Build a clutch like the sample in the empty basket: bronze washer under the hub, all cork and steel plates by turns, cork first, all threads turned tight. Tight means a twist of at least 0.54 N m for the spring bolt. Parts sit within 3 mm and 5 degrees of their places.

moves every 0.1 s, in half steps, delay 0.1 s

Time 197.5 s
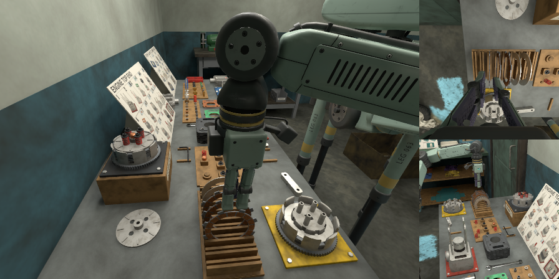C531 R510568315500600500490500599015e597526299

R497538500e503516495
R497544500503500500500e503516495
R500536500
R503520500
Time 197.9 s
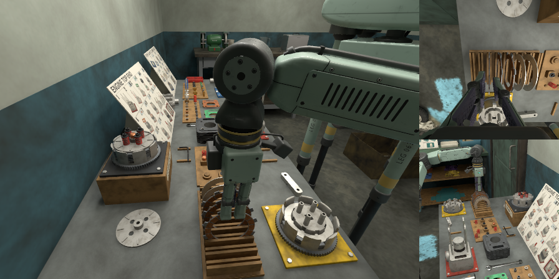C531 R510575315500600501490499599015e597529298

hold
hold
hold
R500500500500500500485
hold
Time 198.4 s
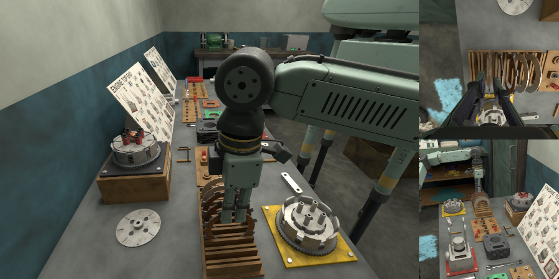C531 R510577315500600501490499599015e598530298

hold
hold
hold
hold
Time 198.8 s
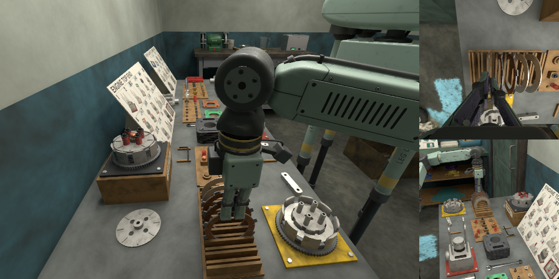C531 R510577315500600501490499599003e598530298

R500478500
R500440500
R514410498504498502500e509464511
R540396497511496504500e535464510
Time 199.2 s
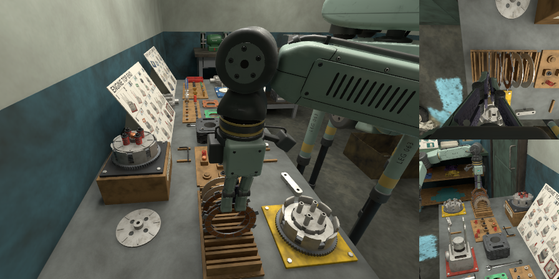C531 R510568315500600501490499599003e597528299

R566408494525494508500e564490501
R586432489542490512500e591522493
R590470486554486514500e612538496
R583506486560486514500e611564497
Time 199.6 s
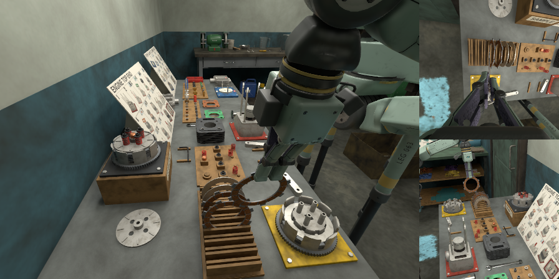C531 R526551314491597523485475596003e611526299

R575528489561486516500e604600498
R576540490564484519500e599624505
R577542492564484519500e591630517
R577544494564484516500e586636532
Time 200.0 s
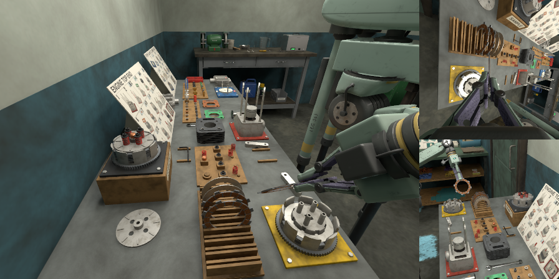C531 R542557312473574561481434572003e634544299

R572546498561486516500e568640542
R571548503558486516500e557642554
R559552504550488515500e545624559
R541558505536492511500e532592552
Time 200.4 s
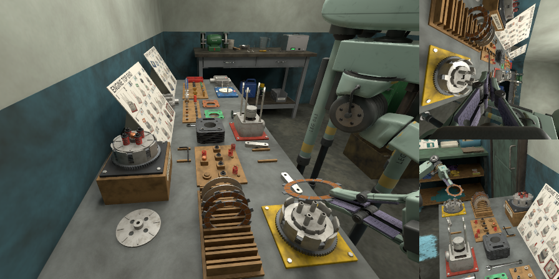C531 R558567312457538582486407535003e650575309

R524564503522496505500
R510562502
R503546500
R500520500
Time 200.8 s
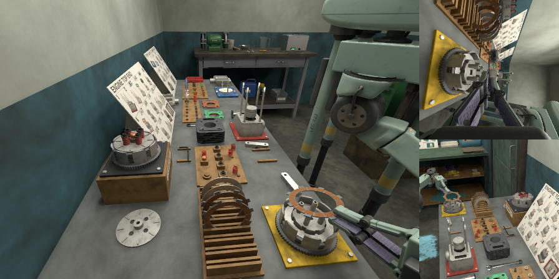C531 R562579312454524585489403521003e655591318

hold
hold
R500514500
R500528500
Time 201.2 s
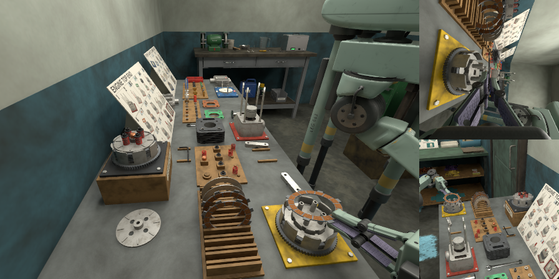C531 R562581312454525585488403522003e654592318

R500534500e501514510
R500530500e501510507
R500518500498500501500e501506504
hold
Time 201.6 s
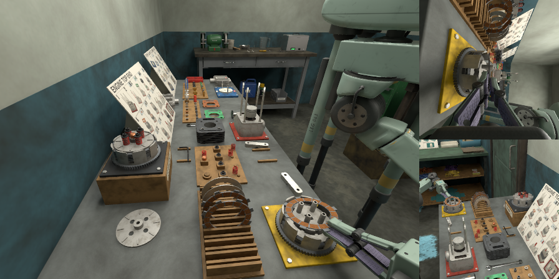C531 R562588312454524585488403522003e654595320

hold
R500500500500500500510
R500500500500500500506
hold
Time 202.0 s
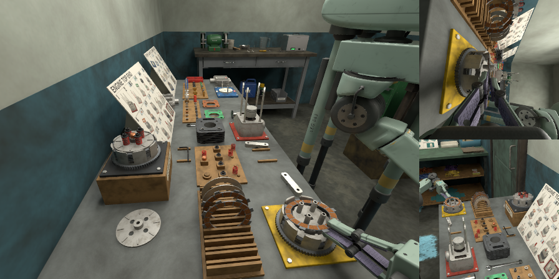C531 R562588312454525585489403522007e654595320

hold
R502498499
R506496489502500499500
R510494481
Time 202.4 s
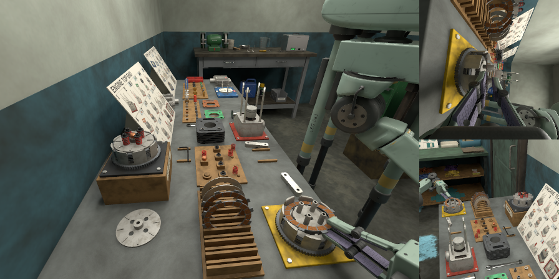C531 R563588312454525585489403522012e654595320

R512492477
R511492480
R508486485
R505482490
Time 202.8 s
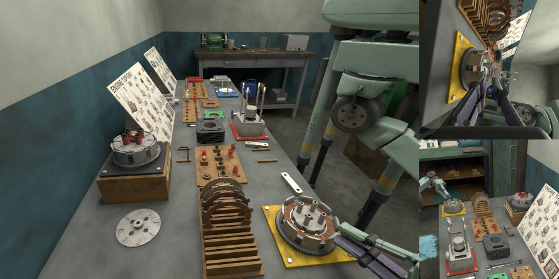C531 R565586307454524585488403521012e654593319

R503488495
R502496499
hold
hold
R491468505493502498503
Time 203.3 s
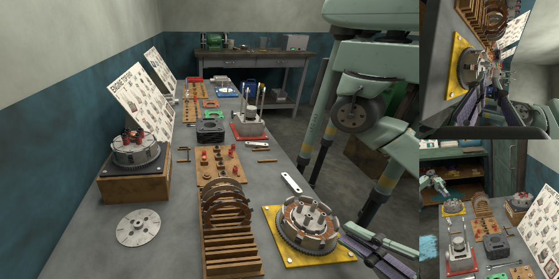C531 R566584306454524585488403522012e654592318

R479440513483504496503e498446473
R458446534465508490500e490426461
R438466553450512485500e477416454
R426476561443514483500e460406450
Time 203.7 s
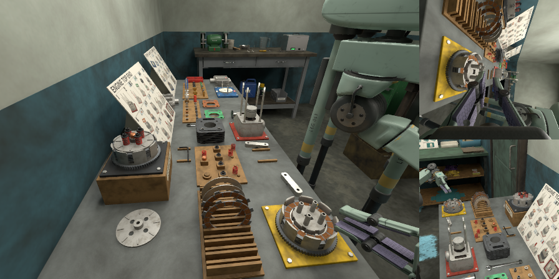C531 R561575310458538583485408535015e653582313

R427476560442516484500e447394451
R426474561440516483500
R428476557443514483500
R428476557442514484500
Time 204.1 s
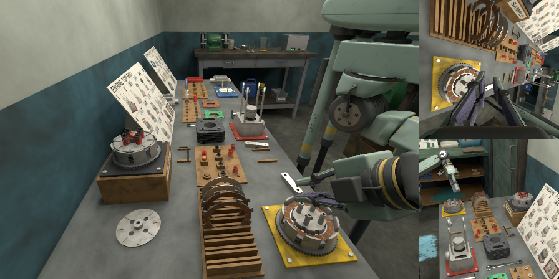C531 R545569323475575561481434573015e641559302

R428474557442514484500e392364488
R426474558442514484500e378360505
R426478555444514484500e369372523
R419498541456512488500e372408529
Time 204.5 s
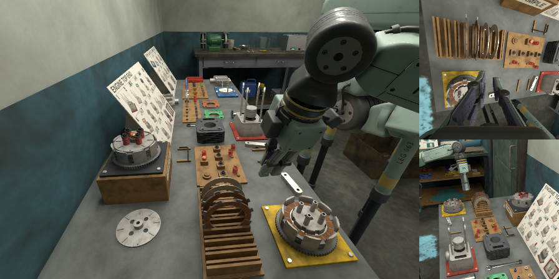C531 R528563335492597524484475596015e617530298

R415518523471506494500e382468519
R424532507487502498500e403520504
R443534499497500500500
R470522496
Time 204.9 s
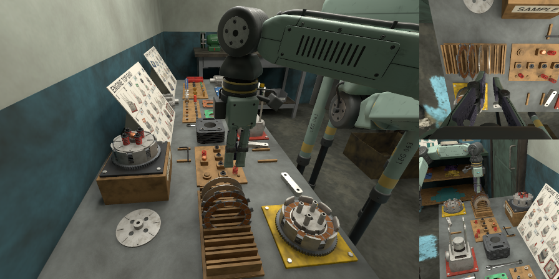C531 R511566341501600500490500599015e591520302

hold
hold
hold
R499520498
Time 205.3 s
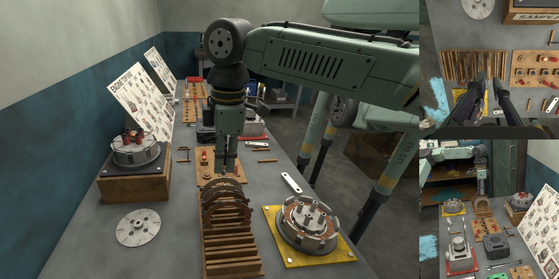C531 R507569341500600500489500599015e588522302

R500540500
R502544499500502500500
R500536500
R500522500
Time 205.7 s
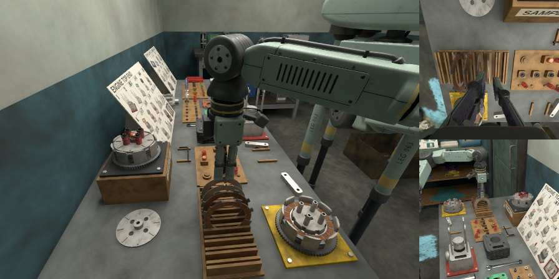C531 R507575341500600500490500600015e588525301

hold
hold
R500500500500500500485
hold
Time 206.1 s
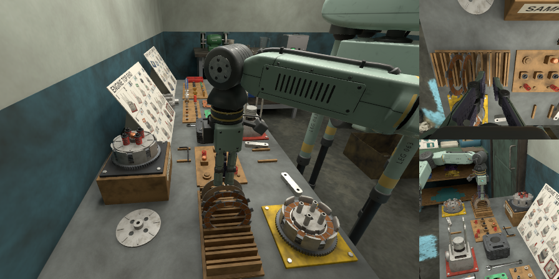C531 R507578341500600500490500600015e588527300

hold
hold
hold
hold
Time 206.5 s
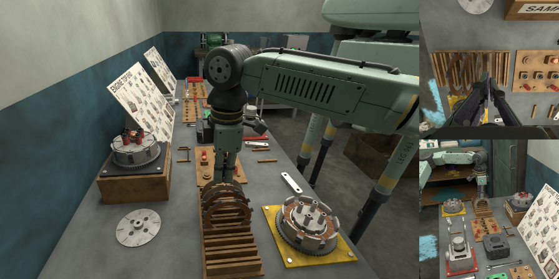C531 R507578341500600500490500600001e588527300

R500492500
R501458502e504476507
R506420500501498502500e509464511
R530400498508496503500e536466506
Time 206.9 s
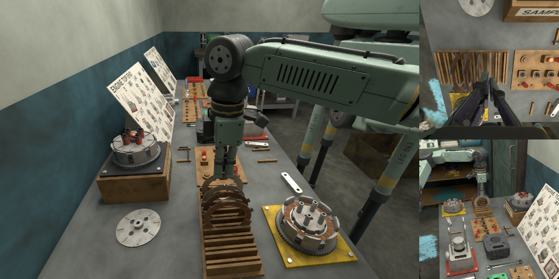C531 R507572341500600500490500600001e588525301

R557398493519492507500
R581420481535486513500
R595452466547482518500
R593490452557480520500e646614477
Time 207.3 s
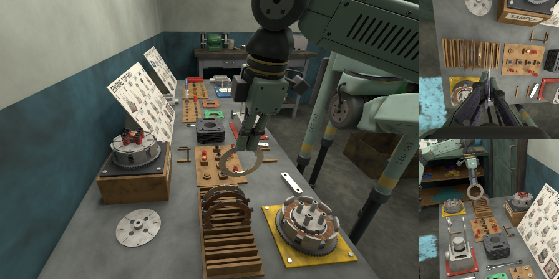C531 R521553338490598518483480597001e602523300

R586518444559478520500e642636494
R582532442559478523500e632652513
R584538444561478524500e619660535
R583540450559478523500e605656555
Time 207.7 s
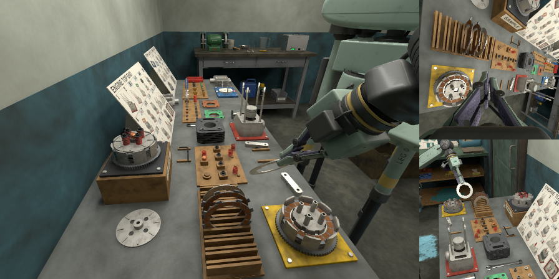C531 R540556327468578554476438575001e633551299

R579540453558478521500e583644569
R578542456558478521500e569636580
R572546462554480520500
R556554473541484514500
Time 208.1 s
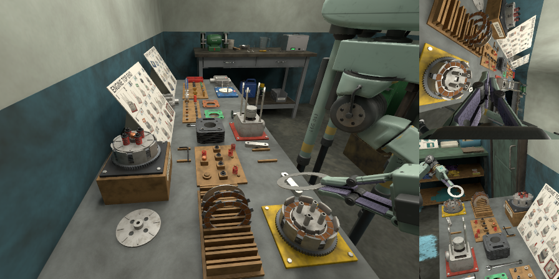C531 R558565317446541573480409537001e653584313

R535560483526490509500
R519560492512496505500
R506554498e500530524
R500534500
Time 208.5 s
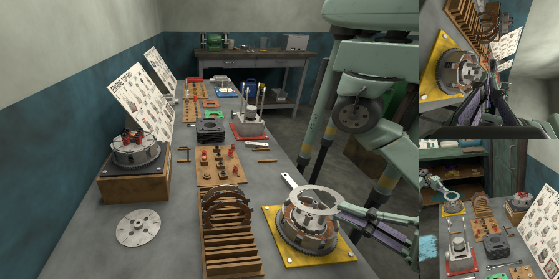C531 R565578314438524575486403519001e656603328

hold
hold
hold
R499514498502500499500
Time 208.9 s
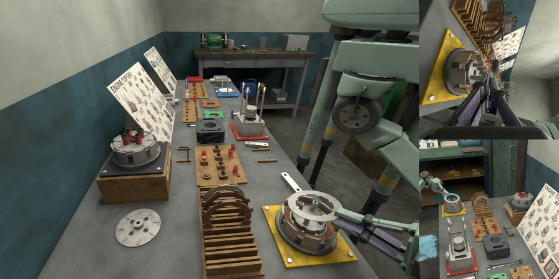C531 R565581314439525575485403520001e656604329

R499528498
R499532498503500500500
R499528498
R500518500
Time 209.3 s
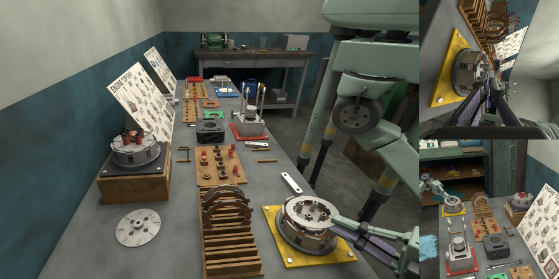C531 R564586314439524576485403518001e655607331

R500506500
hold
hold
R500500500500502500510
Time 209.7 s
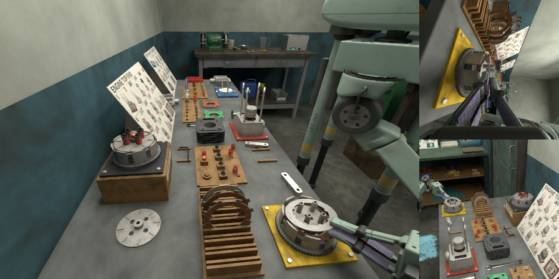C531 R564588314439524576484403518001e655608331

R500500500500502500506
hold
hold
R502500499
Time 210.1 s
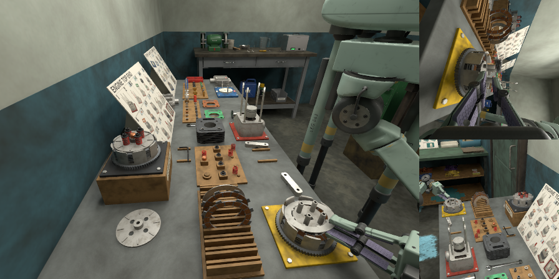C531 R564588314440524576485403519012e655608331

R508498491
R513494484
R516492481e506484492
R516490481e508482491
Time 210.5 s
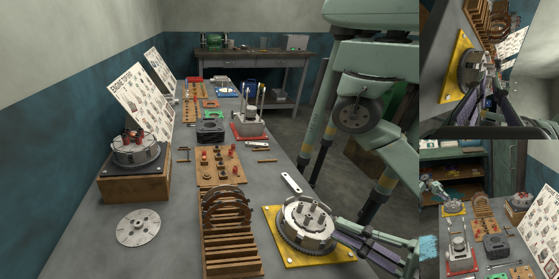C531 R566587311440524576485403519012e655607330

R513486484
R506482489
R502488496
R500496500
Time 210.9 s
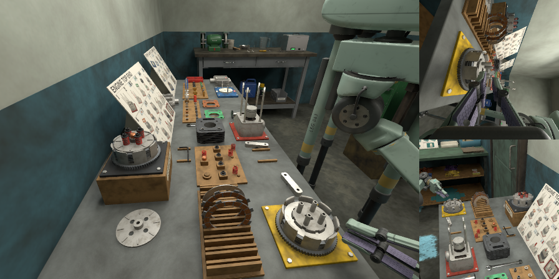C531 R568584308440524576485403519012e656604328

hold
hold
R493468501492502499503
R481438506480506496500
R458442515464514486500e488416434
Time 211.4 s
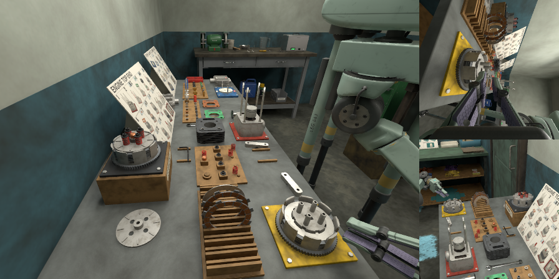C531 R568581308440526576485403521013e656602327

R436464524452518481500e470400423
R427474526445520479500e455394423
R426476527444522477500e439388426
R424474525444522477500e430380434
